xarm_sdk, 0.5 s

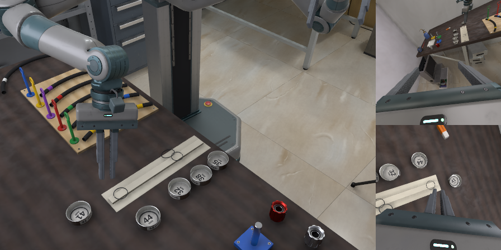R 527 -660 62, 23 -29 -93, -39 -90 18, 13. L 579 71 250, 45 -76 -47, -89 -32 -33, 128. Camera 1058 -833 687, -59 46 -67, 61 79 0
right.set_servo_cartesian([527.0, -660.4, 61.9, 169.1, -18.7, -20.1])
right.set_gripper_position(84)
left.set_servo_cartesian([578.6, 71.2, 249.7, -145.2, -54.8, -99.6])
left.set_gripper_position(850)

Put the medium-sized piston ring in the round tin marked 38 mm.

right.set_servo_cartesian([512.1, -529.5, 49.5, 180.8, -14.4, -9.4])
left.set_servo_cartesian([578.9, 71.0, 249.5, -145.1, -54.9, -99.6])
